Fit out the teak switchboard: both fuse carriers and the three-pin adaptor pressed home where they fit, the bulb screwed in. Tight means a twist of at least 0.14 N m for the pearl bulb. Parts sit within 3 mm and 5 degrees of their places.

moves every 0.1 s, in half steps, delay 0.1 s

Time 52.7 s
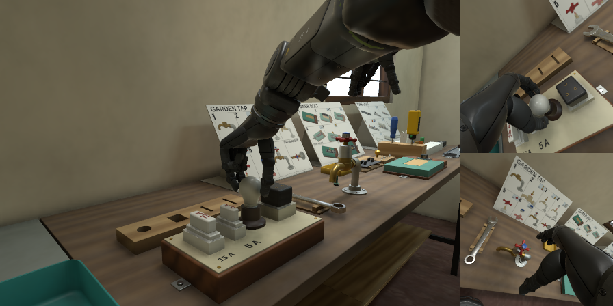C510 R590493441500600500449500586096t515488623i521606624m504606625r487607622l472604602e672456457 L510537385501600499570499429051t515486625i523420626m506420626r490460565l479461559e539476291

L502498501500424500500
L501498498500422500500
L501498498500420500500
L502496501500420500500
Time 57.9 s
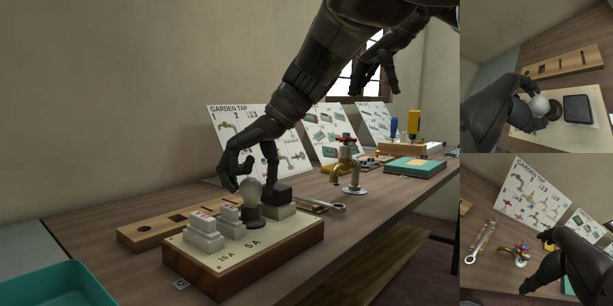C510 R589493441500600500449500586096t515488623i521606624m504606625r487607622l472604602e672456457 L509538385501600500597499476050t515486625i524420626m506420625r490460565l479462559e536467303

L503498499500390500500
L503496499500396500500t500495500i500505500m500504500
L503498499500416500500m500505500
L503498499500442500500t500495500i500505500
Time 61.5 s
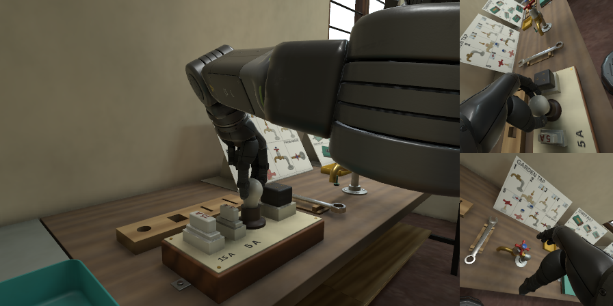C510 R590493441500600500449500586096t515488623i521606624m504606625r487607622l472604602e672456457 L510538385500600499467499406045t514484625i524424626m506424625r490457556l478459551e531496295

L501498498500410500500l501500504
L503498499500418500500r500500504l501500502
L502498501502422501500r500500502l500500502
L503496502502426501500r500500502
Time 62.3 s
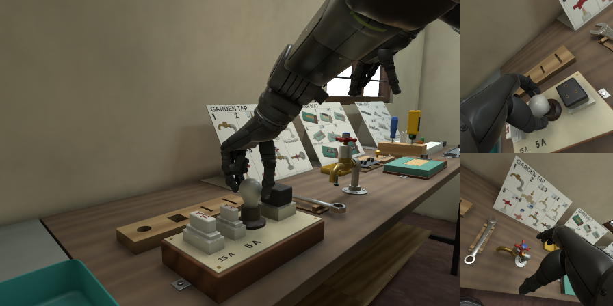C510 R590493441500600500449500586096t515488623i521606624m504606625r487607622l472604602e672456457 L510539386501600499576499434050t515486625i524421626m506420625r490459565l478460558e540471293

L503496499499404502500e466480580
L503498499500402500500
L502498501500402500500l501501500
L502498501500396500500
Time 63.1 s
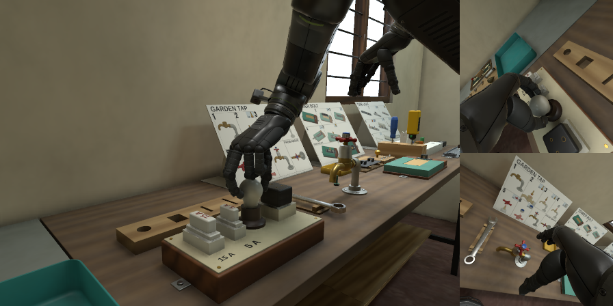C510 R589493441500600500449500586096t515488623i521606624m504606625r487607622l472604602e672456457 L509538385500600499579500561045t515483625i524424626m506424625r490460566l479461559e533458330

Lt500499500i500506500m500505500
Lt501500500i500503500m500505500
Lt501493499i499503499m500502499
L503498499500508500500t501484496i499506498m500504498r500500498l500499498
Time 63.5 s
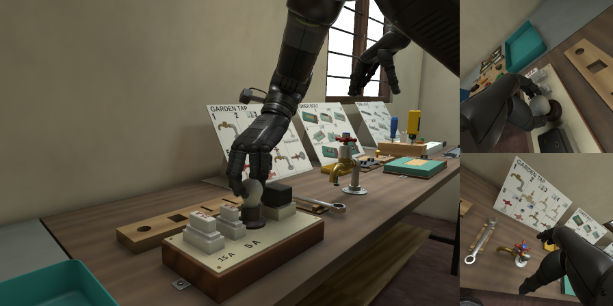C510 R589493441500600500449500586096t515488623i521606624m504606625r487607622l472604602e672456457 L509538385500600500569500572039t515482625i524428626m506428626r490460566l479461559e533457333

L503498499500532500500t502476494i498510497m500508497r500500497l501500497
L503496499500562500500t502477494i499511497m500509497l501500497
L501496498500590500500i499512498r500500497l501500497
L501496498500604500500t501478495r500500497
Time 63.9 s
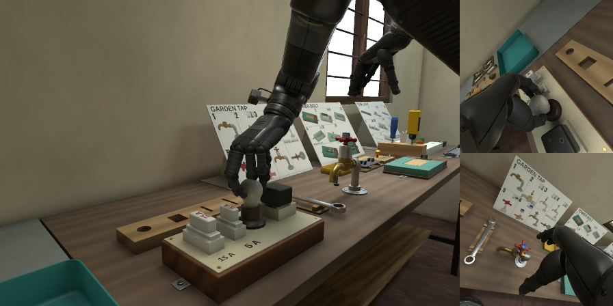C510 R590493441500600500449500586096t515488623i521606624m504606625r487607622l472604602e672456457 L509539385500600500584500555036t515479624i524428625m506428625r490460563l479461557e533459327

L503496499500604500500r500500497l500500498
L502496501500598500500r500500497l500500498e508570395
L503496502500594500500e528530412
L504496500502596501500r500499497l500499498e541504424
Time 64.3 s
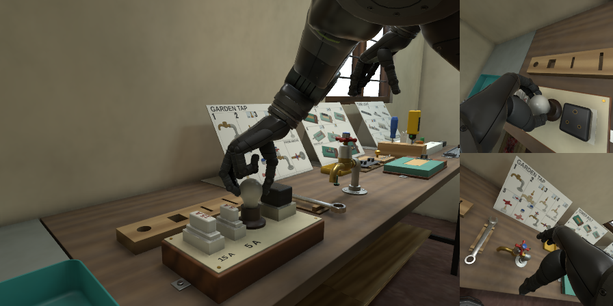C510 R589493441500600500449500586096t515488623i521606624m504606625r487607622l472604602e672456457 L509539385501600499599499485036t516480624i524429625m506429625r491460560l479461554e533471305

L503496499502592501500
L503496499502584501500
L503496499500576500500r499499499l500499499
L503496499500574500500e501530479
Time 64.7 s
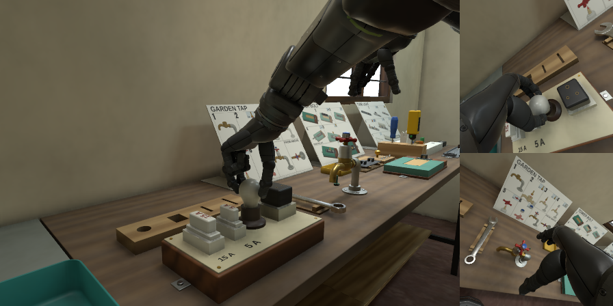C510 R589493441500600500449500586096t515488623i521606624m504606625r487607622l472604602e672456457 L510539386500600500569500427036t515479624i524428626m506428625r491459557l479460552e540472292

L503496499500574500500
L503496499499578502500r500498499l500499499
L503496499499580502500
L503496499500590500500
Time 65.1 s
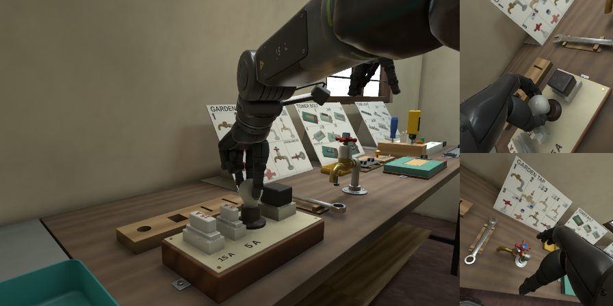C510 R589493441500600500449500586096t515488623i521606624m504606625r487607622l472604602e672456457 L510539385500600499522499402036t515479624i524428626m506428625r490458557l478459551e538481289

L504496500500598500500
L504496500502580501500
L505496499500552500500t496479494
L505496499499528502500
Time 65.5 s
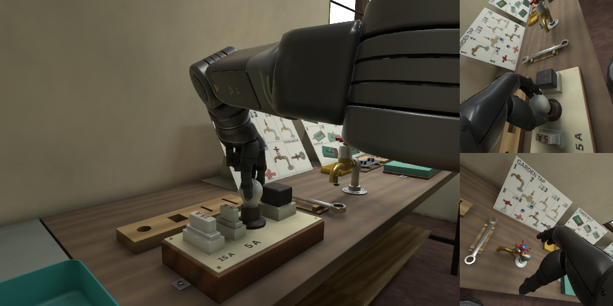C510 R589493441500600500449500586096t515488623i521606624m504606625r487607622l472604602e672456457 L509539386500600500461500408035t519479625i524429626m505429625r490457556l478458551e531497296

hold
Lt493479494
hold
Lt493479494i499510497
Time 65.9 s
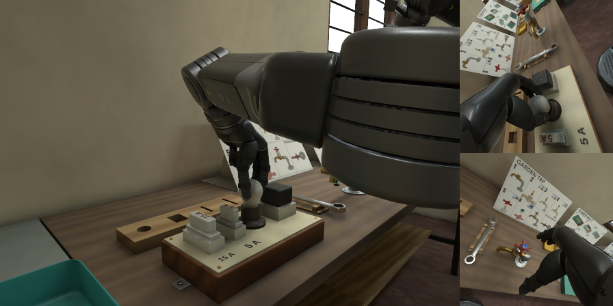C510 R590493441500600500449500586096t515488623i521606624m504606625r487607622l472604602e672456457 L510539385500600500450500413035t519479624i524429626m505428625r490457556l478458551e529500298

hold
L502494501500512500500t492479494
L502494501500534500500
L502494501500540500500
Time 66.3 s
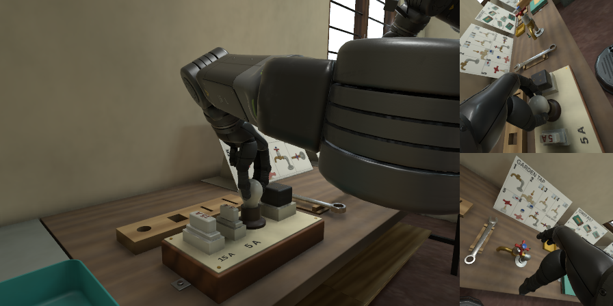C510 R590493441500600500449500586096t515488623i521606624m504606625r487607622l472604602e672456457 L510539385500600500446500416035t518479624i524430625m505428625r490457556l478458551e528501299

L499496502500526500500t491479494i499509498m501509497
hold
Lt488479494
hold
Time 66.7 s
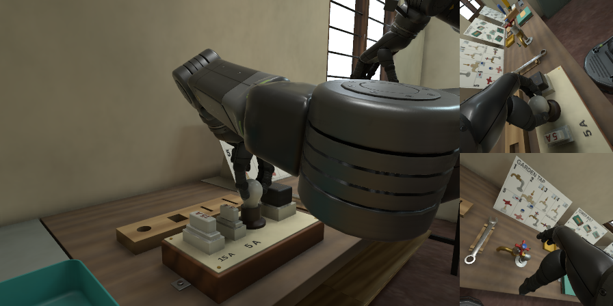C510 R590493441500600500449500586096t515488623i521606624m504606625r487607622l472604602e672456457 L510539385500600500434500425034t520478624i525430625m506428625r490457556l478458551e526508304

L499494502502510501500
L499494502502526501500
L501494503499532502500
hold
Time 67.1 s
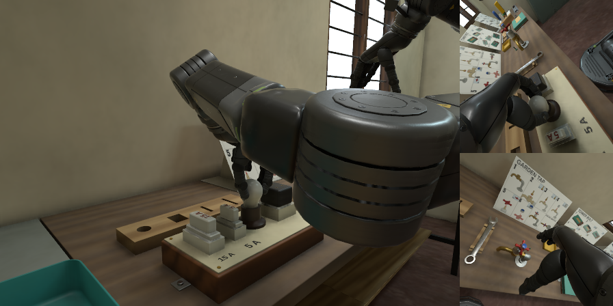C510 R590493441500600500449500586096t515488623i521606624m504606625r487607622l472604602e672456457 L510539385500600500426500432034t520477624i524430625m506428625r490457556l478458551e525510306

L500494504502508501500
hold
hold
L499494506499498502500t493490497i499504499m500506498
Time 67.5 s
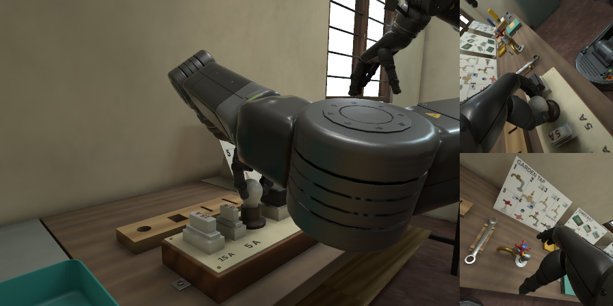C510 R590493441500600500449500586096t515488623i521606624m504606625r487607622l472604602e672456457 L510539385500600500423500436033t520477624i524431625m506427625r490457556l478458551e524512309

L499494506499494502500t499499500i500501500m500501500
L497494505502496501500t500501500i500499500m500499500
Lt499501500i500498500m500498500
Lt498501500i500498500m500498500
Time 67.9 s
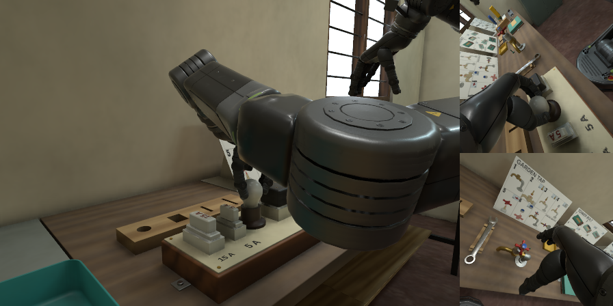C510 R590493441500600500449500586096t515488623i521606624m504606625r487607622l472604602e672456457 L510539385500600500424500434037t522480625i525429625m506426625r490457556l478458551e524511308

Lt498501500i500498500m500497500
Lt496507500i499491500m500493500r500501502l500501501
Lt494509500i499488500m500493500r500502506l501502505
Li499491500r500501505l500502504
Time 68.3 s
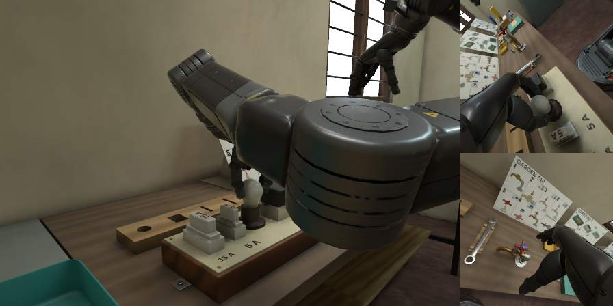C510 R589493441500600500449500586096t515488623i521606624m504606625r487607622l472604602e672456457 L510539386500600500424500435048t519484625i524423625m506421625r490458557l478459551e524512309

L504486498500490500500t497503500i500497500r500501503l501502504
L504468498500476500500t499500500r500500502l500501504
L504448498500456500500i500501500r500500502
L503434499499434502500r500500502
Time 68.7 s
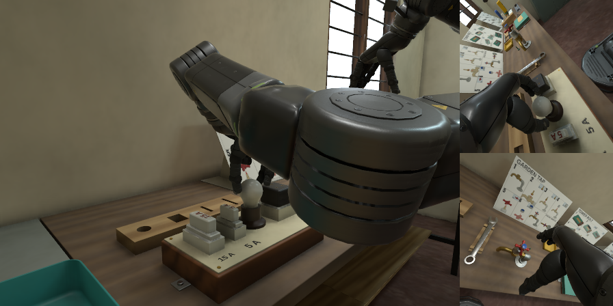C510 R589493441500600500449500586096t515488623i521606624m504606625r487607622l472604602e672456457 L510535385500600500432500426057t515489625i524417625m506418625r490459562l478461557e525510307

L503428499499422502500r500500502l501500502
L503434499500420500500r500500502
L502436501503418499500e528454458
L503434502503418499500r500501501e520468475
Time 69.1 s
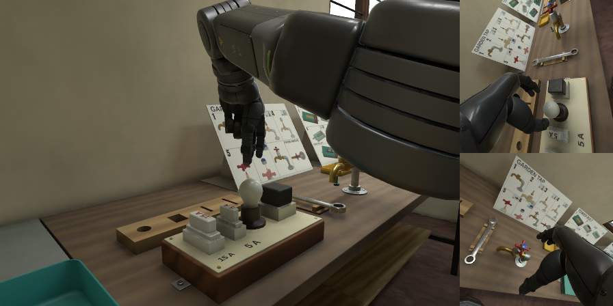C510 R590493441500600500449500586096t515488623i521606624m504606625r487607622l472604602e672456457 L510521385500600499482499402057t515489625i524417625m506417625r490459565l479461559e530498296

L504430500500426500500r500501501e503496495
L504430500498436499500e479534531
L502448501500456500500e472548542
Le483530527
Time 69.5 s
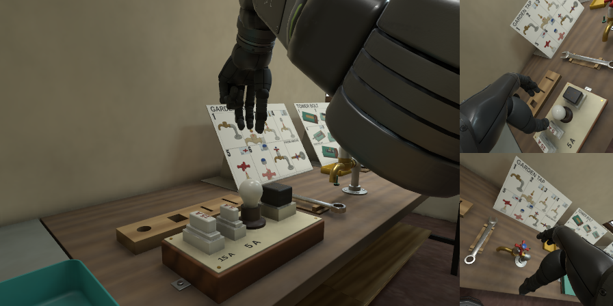C510 R590493441500600500449500586096t515488623i521606624m504606625r487607622l472604602e672456457 L510507385500600500531500405057t515489625i524417625m506417625r490460566l479461560e530497296

L500494500500496500500
L503496499
hold
L504498500
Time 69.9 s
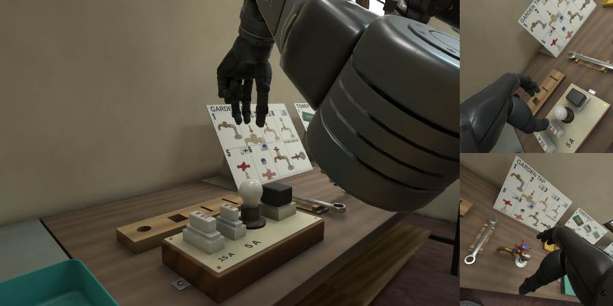C510 R589493441500600500449500586096t515488623i521606624m504606625r487607622l472604602e672456457 L510506385500600500536500407057t515489625i524417625m506417625r490460566l479461560e528501299

hold
hold
hold
hold
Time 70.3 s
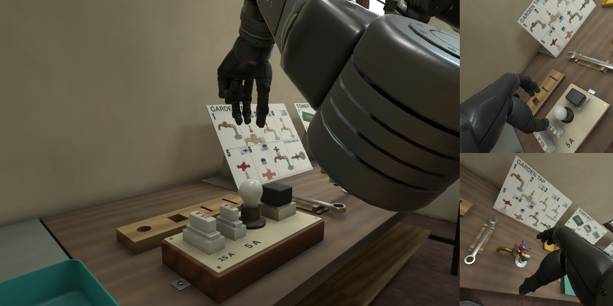C510 R589493441500600500449500586096t515488623i521606624m504606625r487607622l472604602e672456457 L510506385500600500536500407057t515489625i524417625m506417625r490460566l479461560e528501299

hold
hold
hold
hold
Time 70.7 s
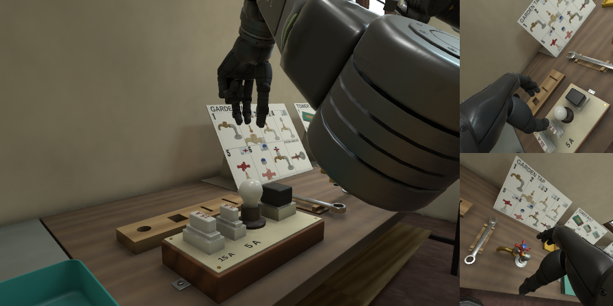C510 R589493441500600500449500586096t515488623i521606624m504606625r487607622l472604602e672456457 L510506385500600500536500407057t515489625i524417625m506417625r490460566l479461560e528501299

done
